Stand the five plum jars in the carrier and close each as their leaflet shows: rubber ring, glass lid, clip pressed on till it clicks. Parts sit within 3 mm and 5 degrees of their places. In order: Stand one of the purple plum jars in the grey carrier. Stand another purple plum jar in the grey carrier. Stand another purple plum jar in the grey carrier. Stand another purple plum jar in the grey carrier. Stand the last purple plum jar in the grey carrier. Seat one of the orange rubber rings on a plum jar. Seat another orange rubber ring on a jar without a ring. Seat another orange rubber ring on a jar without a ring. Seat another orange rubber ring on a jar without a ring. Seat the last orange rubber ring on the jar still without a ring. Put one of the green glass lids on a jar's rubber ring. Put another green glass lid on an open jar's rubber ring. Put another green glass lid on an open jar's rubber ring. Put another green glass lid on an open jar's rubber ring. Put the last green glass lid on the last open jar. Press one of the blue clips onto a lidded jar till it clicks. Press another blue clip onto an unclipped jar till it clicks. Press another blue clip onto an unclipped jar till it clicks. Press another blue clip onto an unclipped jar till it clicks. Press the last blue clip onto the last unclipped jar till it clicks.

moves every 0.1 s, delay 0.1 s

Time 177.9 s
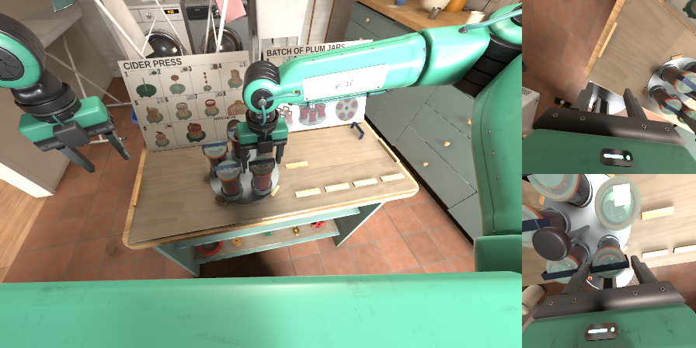C553 R502600337500600501598500521081e594529331 L420579317500600500585500552057e346542264

R501497499
R501486499500502500500
R502472501500505500500
R506460508500510500500
R511456516500515500500e509478490
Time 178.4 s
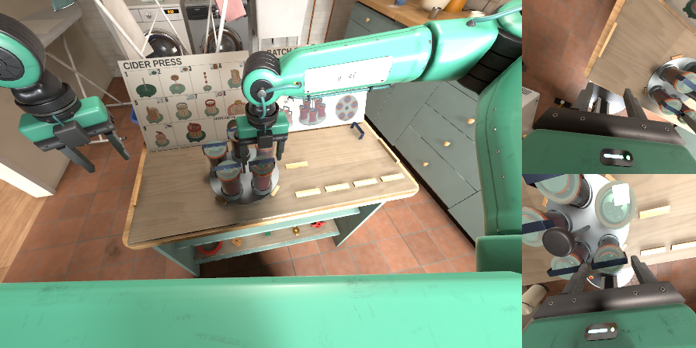C553 R502595337500600500598500518081e594526330 L420579317500600500585500552057e346542264

R519468528500518500500
R526484538501518500505
R531502542500518500500
R532512541500518500500
R534516539501518500500e515511497
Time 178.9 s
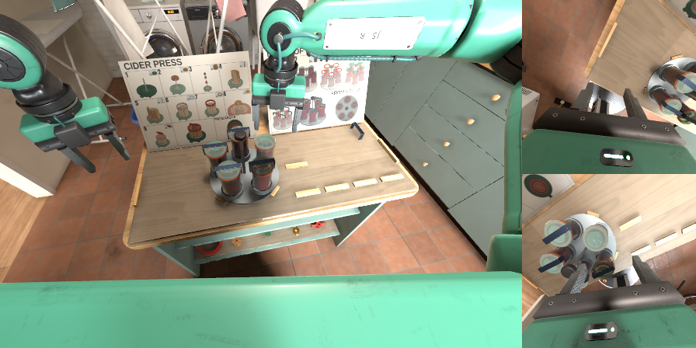C553 R513582354500600500599500487086e602522326 L420579317500600500585500552057e346542264

R535516537501518500500e514511497
R537517535501518500500e514512497
R539517534500518500500e515512496
R541516533501518500500e514512496
R542517531501517500500e513512496
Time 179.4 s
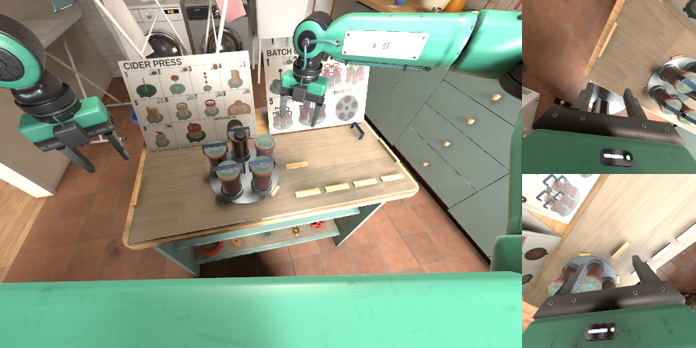C553 R531592374500600500589500455086e610528324 L420579317500600500585500552057e346542264

R544516528501517500500
R545516526500518500500
R546516524500518500500
R547516522501518500500
R549516519501518500500
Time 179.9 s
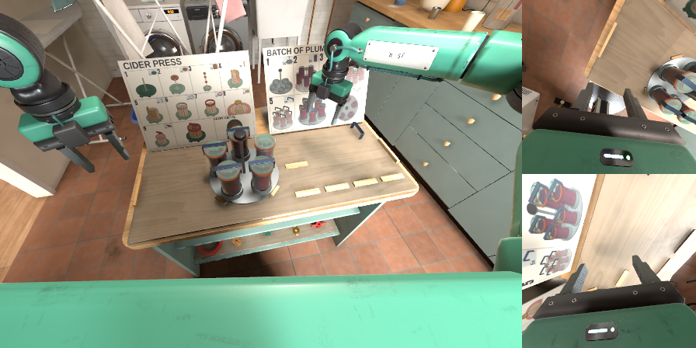C553 R554601390500600500570500428086e617534321 L420578317500600500585500552057e346542264

R549517517501518500500e511510495
R550516515500517500500e510508494
R550516513500517500500
R550517510501518500500
R549517508501517500500
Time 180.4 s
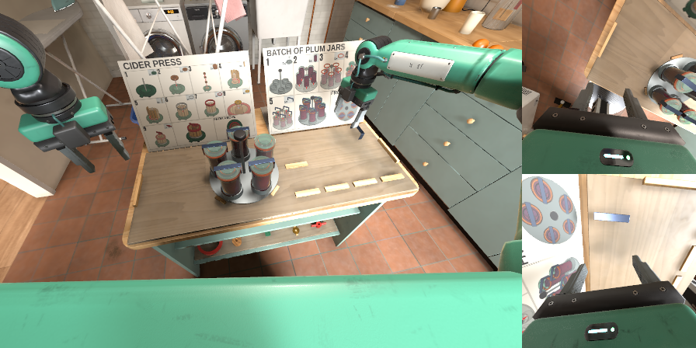C553 R581610399500600500543500409086e624539318 L420579317500600500585500552057e346542264

R538516505500513500500
R523512503500509499500
R510507501500505499500
hold
R501499499
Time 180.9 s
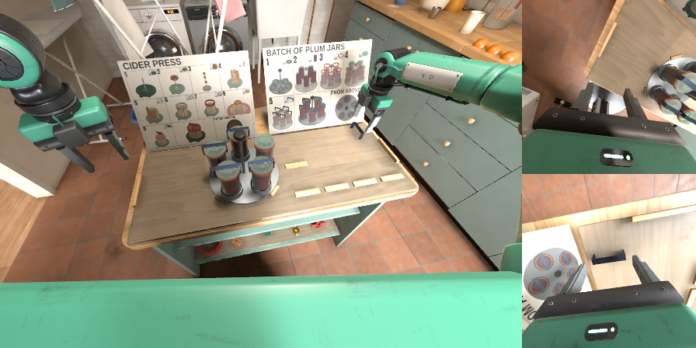C553 R597618402500600500522500402086e628544315 L420578317500600500585500552057e346542264

R500499499501500500500
R500499499
hold
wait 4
R499499499
hold
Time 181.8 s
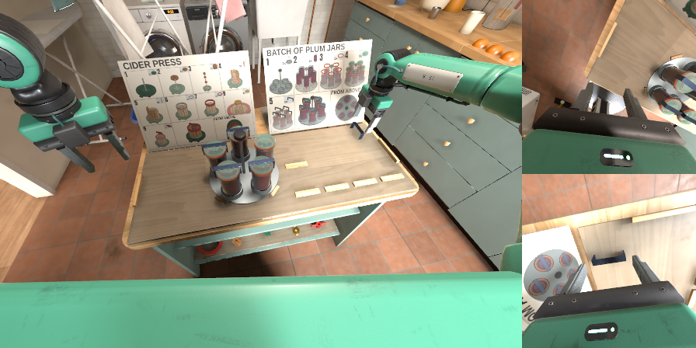C553 R598618402500600501522501402086e628544315 L420578317500600500585500552057e346542264

hold
hold
R500505499
R499512500
R500514500
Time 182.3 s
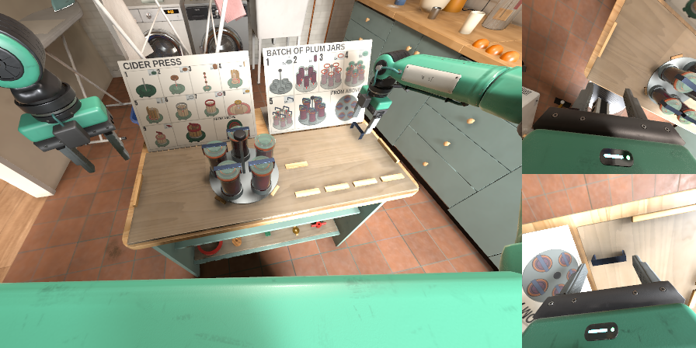C553 R597620403500600501522501402086e628545316 L420578317500600500585500552057e346542264

R500512499
R500508499
R500505499
hold
hold
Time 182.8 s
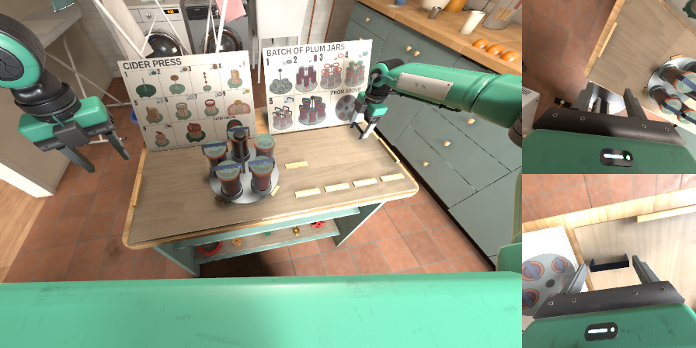C553 R597625403500600501522501402086e627547316 L420578317500600500585500552057e346542264

R500499499500500500460
R500499499500500500460
R500499499500500500460
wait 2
R501499499500500500474
R500497498
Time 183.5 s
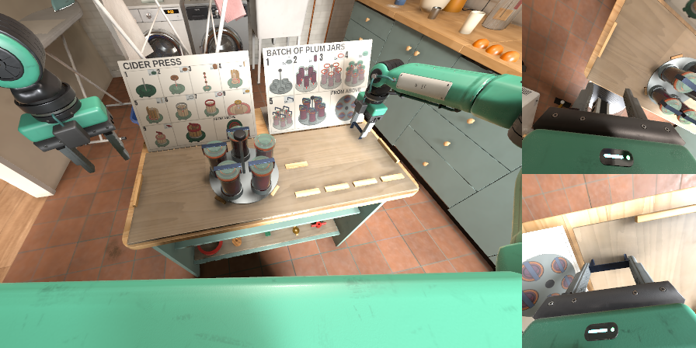C553 R597625403500600501522500402071e627548316 L420578317500600500585500552057e346542264

R496488497500498500500
R490478495500495500500
R480475491500490500500e498486500
R471477487500485500500e497487501
R465481485500482500500e495489503
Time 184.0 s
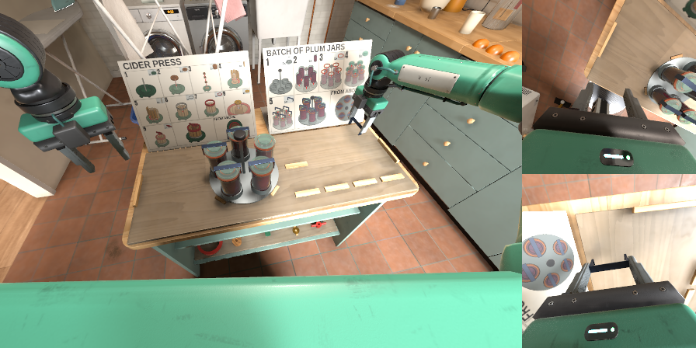C553 R591617400500600501532501405071e628544316 L420579317500600500585500552057e346542264

R463485485500482500500
R462486484500482500500
R462486484499482500500
R462486484499482500500
R462486484500482500500
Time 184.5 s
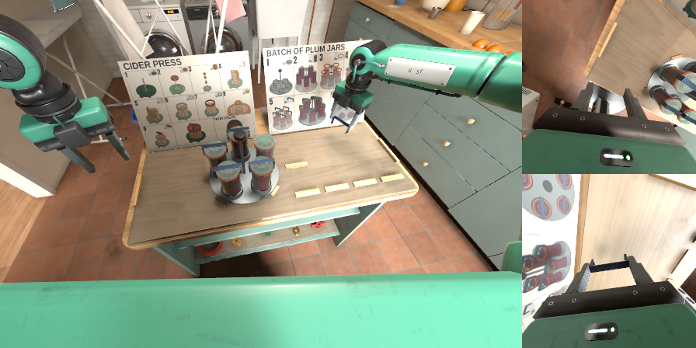C553 R571609392501600500562500421071e625539317 L420579317500600500585500552057e346542264

R462486484500482500500e487490507
R463486484500482501500
R462486484500482501500
R463487484499483500500
R463487484499483500500
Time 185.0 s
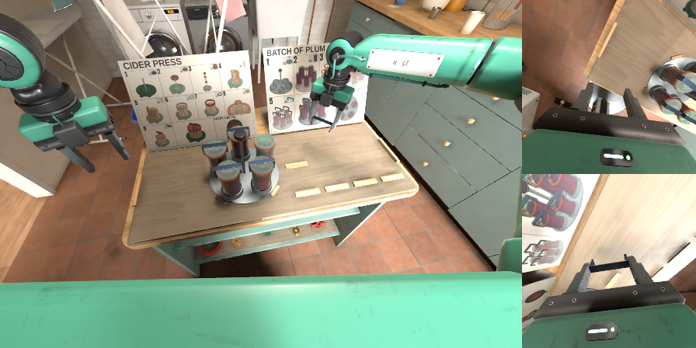C553 R551602384500600501584500446071e619534320 L420578317500600500585500552057e346542264

R463486484500482500500
R463486484500482500500
R463486484500482500500e478491510
R463486484500482500500
R463486484500482500500
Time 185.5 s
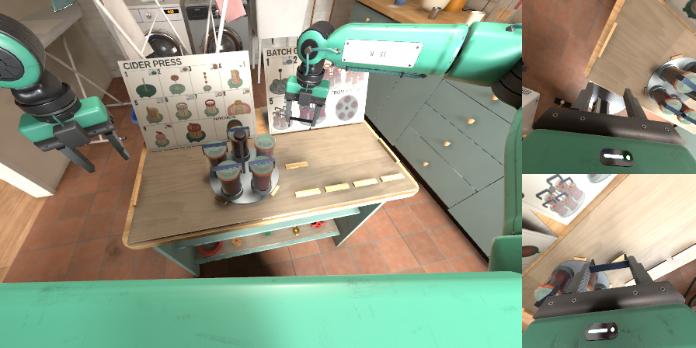C553 R531595376501600500597499477071e610530325 L420579317500600500585500552057e346542264

R463488484500482501500
R463488485500482501500
R462490484500482500500
R463493484500483500500e470495509
R471497487500487500500
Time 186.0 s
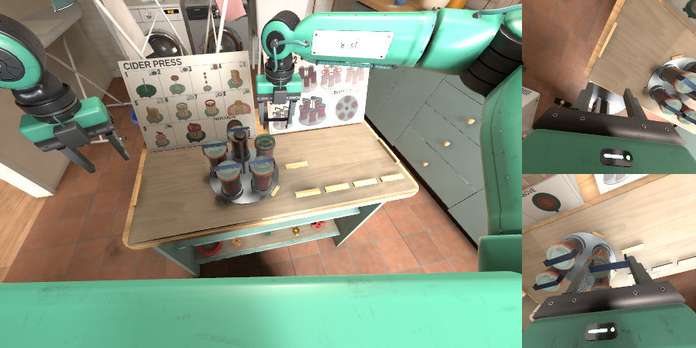C553 R510589367501600500599499510071e597528329 L420579317500600500585500552057e346542264

R482499491500491500500
R493502495
R499505498500499501500
R501505499
hold
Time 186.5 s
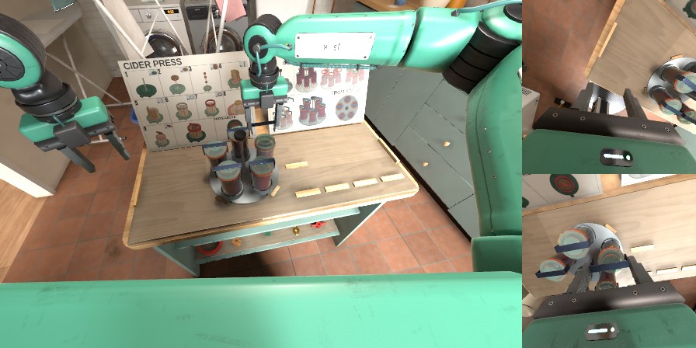C553 R503591364500600500598500521071e590527331 L420579317500600500585500552057e346542264

R501500499
hold
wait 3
R502499499
hold
hold
